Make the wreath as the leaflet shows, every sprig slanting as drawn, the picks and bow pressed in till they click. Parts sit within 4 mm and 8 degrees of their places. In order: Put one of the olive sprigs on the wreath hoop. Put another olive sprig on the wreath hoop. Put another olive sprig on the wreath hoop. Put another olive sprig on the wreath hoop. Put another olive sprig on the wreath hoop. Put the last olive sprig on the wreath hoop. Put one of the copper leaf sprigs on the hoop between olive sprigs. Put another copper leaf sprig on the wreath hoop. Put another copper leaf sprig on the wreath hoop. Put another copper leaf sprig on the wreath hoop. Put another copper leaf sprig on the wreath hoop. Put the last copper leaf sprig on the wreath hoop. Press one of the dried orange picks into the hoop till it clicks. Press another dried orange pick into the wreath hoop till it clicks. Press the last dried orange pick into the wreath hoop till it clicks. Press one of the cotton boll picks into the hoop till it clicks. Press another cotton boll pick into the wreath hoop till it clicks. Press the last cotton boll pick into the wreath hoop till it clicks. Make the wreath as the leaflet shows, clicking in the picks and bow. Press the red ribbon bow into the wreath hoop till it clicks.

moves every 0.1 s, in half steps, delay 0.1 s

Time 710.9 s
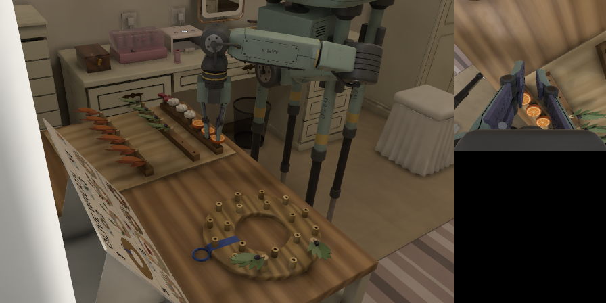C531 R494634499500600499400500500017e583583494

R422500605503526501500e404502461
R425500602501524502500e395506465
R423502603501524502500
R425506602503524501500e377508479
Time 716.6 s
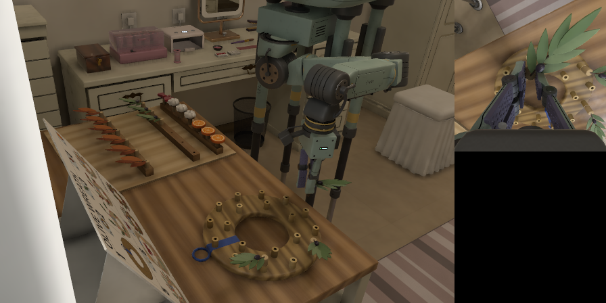C531 R555639445500600500515500401014e613592513

hold
R501522502500504500500
R501542502
R501546502502504499500
R500534500500502500500
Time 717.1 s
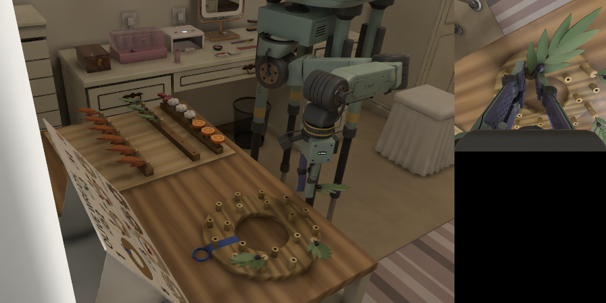C531 R555645446500600500513500401014e614595513

R500524500
R500516500
R500514500
R500516500
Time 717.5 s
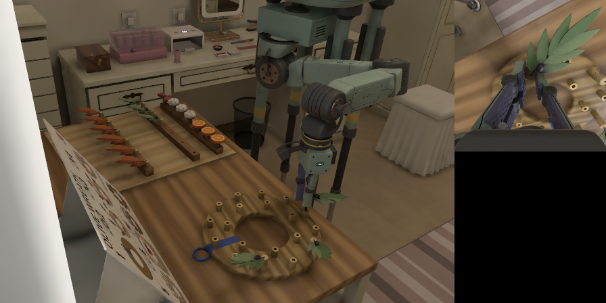C531 R555650446500600500513500401014e615598513

R500520500
R499524498
R499516498
hold
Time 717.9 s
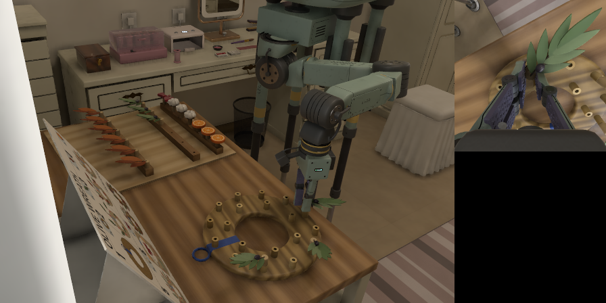C531 R555654445500600500513500401014e615599513

hold
R500500500500500500510
R500500500500500500503
R500490500
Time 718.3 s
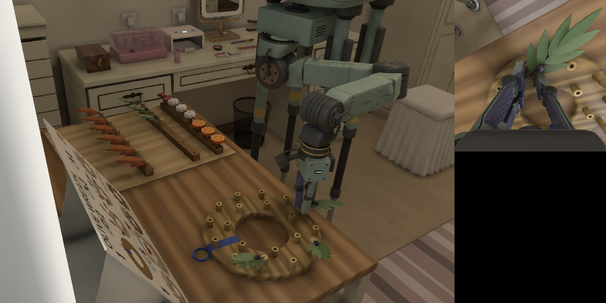C531 R555654445500600500513500401017e615599513

R500472500
R502442499
R500408500
R483408518500506500500
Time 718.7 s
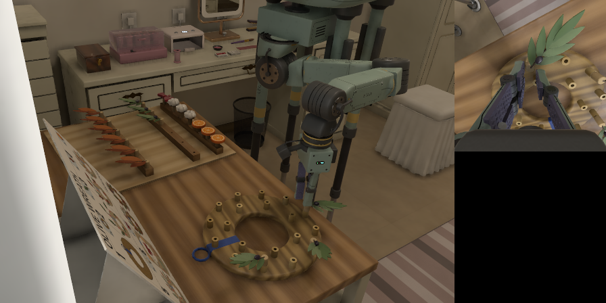C531 R555642445500600500513500401017e614594513

R454438547500514500500
R427472575500528500500
R414490591502544499500
R407500601502554499500
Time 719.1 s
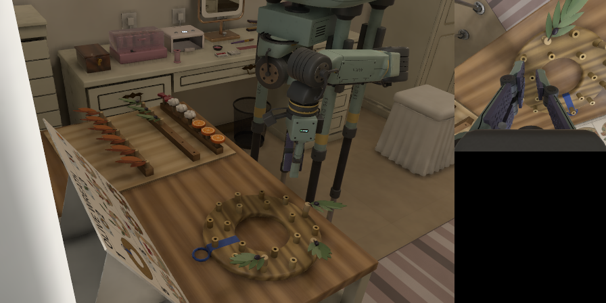C531 R542634459500600499493499400017e612589514

R407502601503556501500
R406502599503556501500
R408502598503556501500
R405502601503558501500e454490461
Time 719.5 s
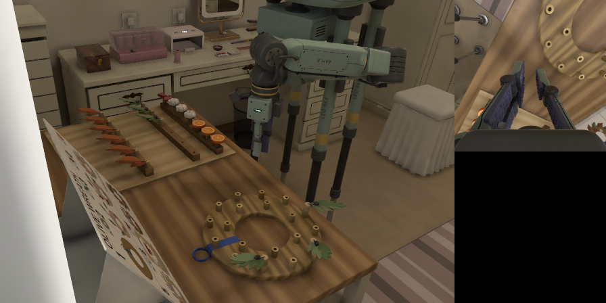C531 R523634480500600499454500411017e607589508

R405500599503556501500
R406500599501556502500
R405500601501556502500
R406502599502554499500
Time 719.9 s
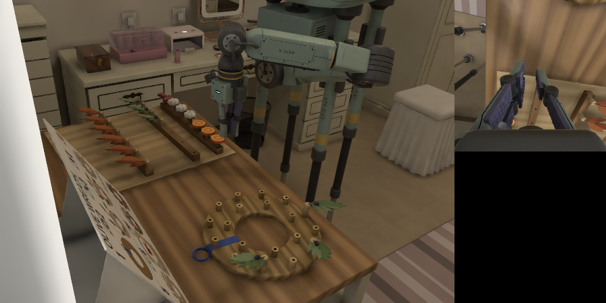C531 R503634501500600499423499437017e592585498

R403502600503556501500
R406502599503556501500
R407500601503558501500
R406500599501556502500
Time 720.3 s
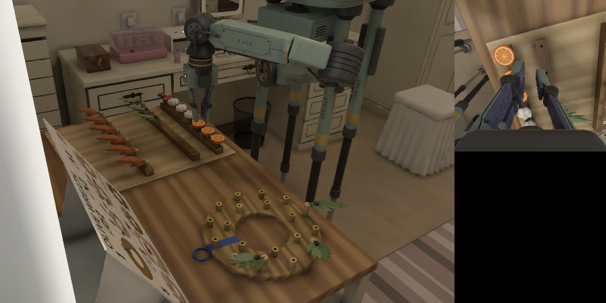C531 R483634522501600500404501474017e566582489

R407500596501554502500e348516476
R406502597501556502500e341522487
R405508599503556501500
R419520587501550502500
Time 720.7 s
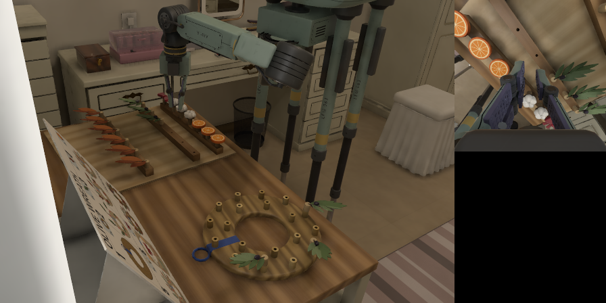C531 R464634543501600500401501514017e533583487

R444534559501540502500
R468534533501526502500
R486520512501512502500
hold
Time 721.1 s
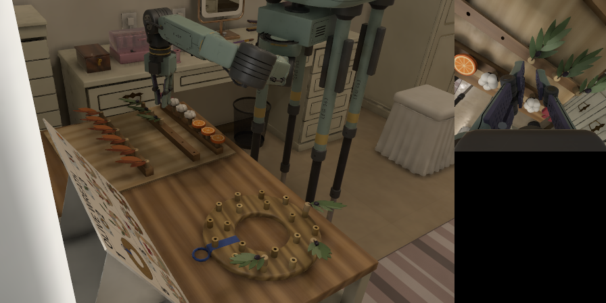C531 R456640552500600500406501534017e520586489

hold
hold
R500534500500500500507
R502566499
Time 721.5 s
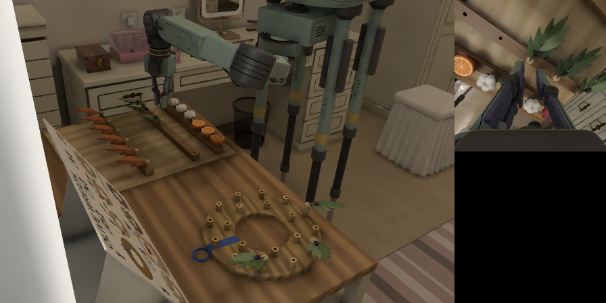C531 R456643552500600500406500534017e520587489

R502570499
R500552500
R501532502
R500518500
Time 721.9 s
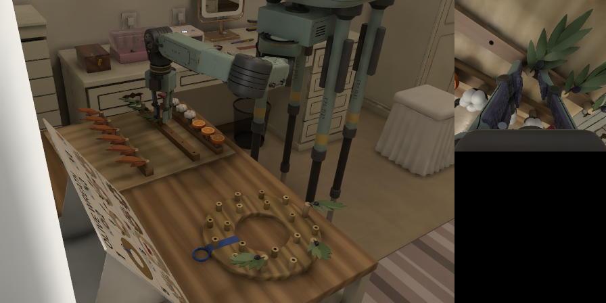C531 R456654552500600500406500534024e519592487

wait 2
R500500500
hold
R500500500500500500476
hold
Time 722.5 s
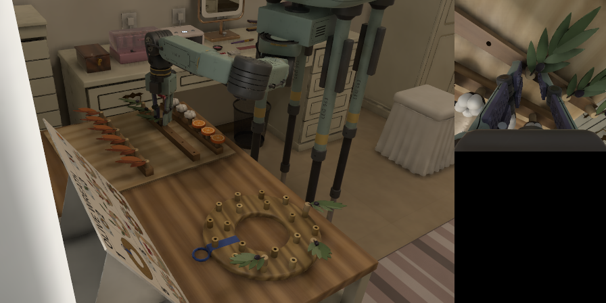C531 R456655552500600500406500534024e519593487

hold
hold
hold
hold
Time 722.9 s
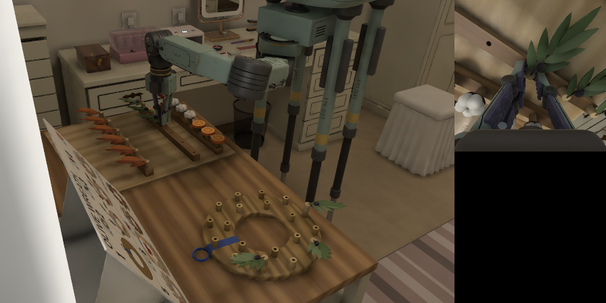C531 R456655552500600500406500534014e519593487

R500496500
R500478500
R500456500
R500432500
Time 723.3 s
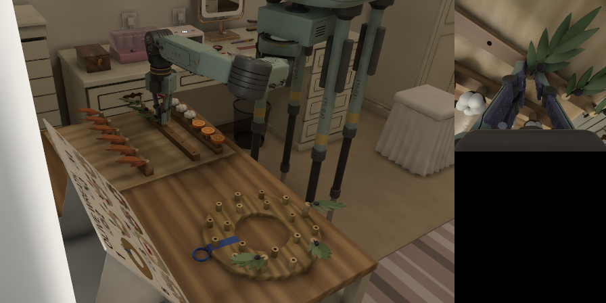C531 R456652552500600500406500534014e519591488

R503416497500498500500
R519420477500482500500
R539432452500464500500
R561456428502438499500
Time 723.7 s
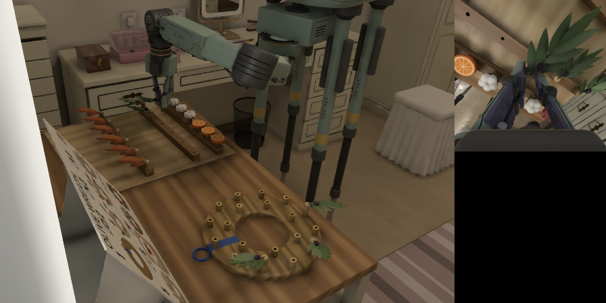C531 R458636549499600500403499526014e528584488

R574480411501416497500
R578496405499408498500
R581500402499404498500
R581500402499404498500
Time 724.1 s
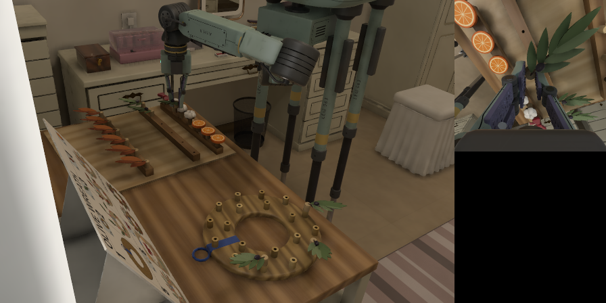C531 R473632530499600500405499468014e556581487

R581500402499406498500e620516518
R581500402499406498500e613522523
R581502402500404500500e608512536
R581500402499404498500
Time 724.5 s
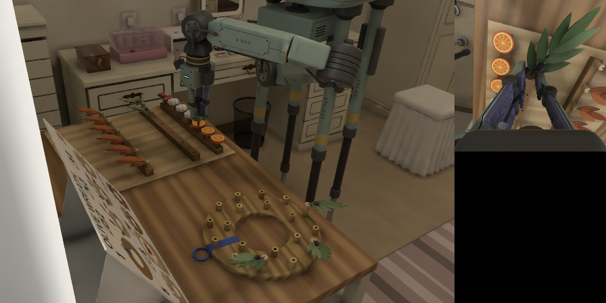C531 R492632507499600501455500410014e581584493

R581500402499404498500
R578500405499408498500
R577502404497408499500
R579500403497408499500e549496541
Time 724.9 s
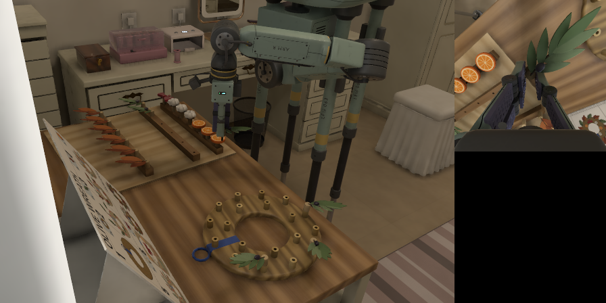C531 R507632489500600501515501401014e598581504

R579500403497408499500e540516525
R579508403499406498500e532514519
R575518409499410498500
R557532429497422499500
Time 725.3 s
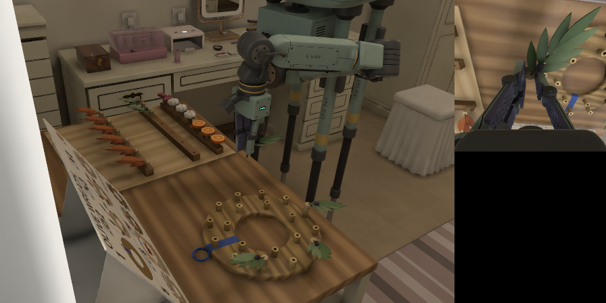C531 R524633469500600501574501433014e605583509

R535540458497442499500
R514528481497468499500
R504510494
hold
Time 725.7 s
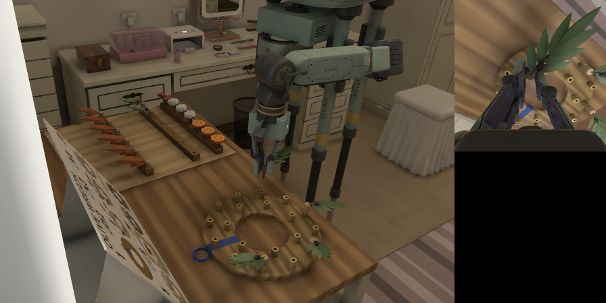C531 R531639461500600500593500464014e606584510

R498500501
hold
hold
R501522502500502500500
R501542502500504500500
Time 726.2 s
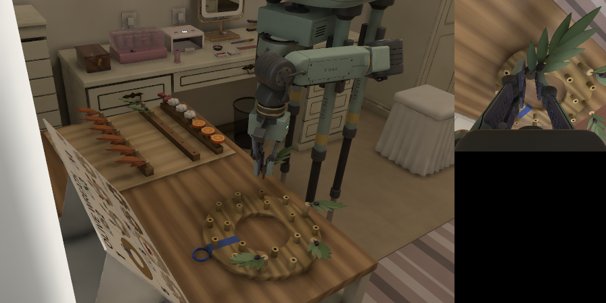C531 R530639461500600500593500463014e606584510

R501546502
R500534500
R500524500
R500518500
